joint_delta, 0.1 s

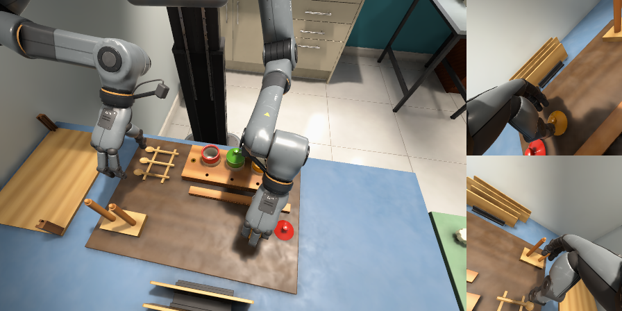R joints 49 47 -76 121 22 -93 106, 509 -76 184, 0 0 -100, 93 -36 0, 72, tips 17 2 124, 28 91 124, 6 91 125, -13 40 67. L joints 15 17 -11 86 24 -61 -8, 621 231 74, 0 0 -100, -94 35 0, 36, tips 16 -20 123, 26 -72 124, 6 -73 124, -13 -40 67. Torso joints 814. Base. Camera 785 184 631, -55 -2 -83, -4 100 0

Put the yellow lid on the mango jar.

R500500500500500500500501t500500500i500499500m500500500r500500499 L500498496488495508500495t500496500i500503500m500504500r500500500 B500500500
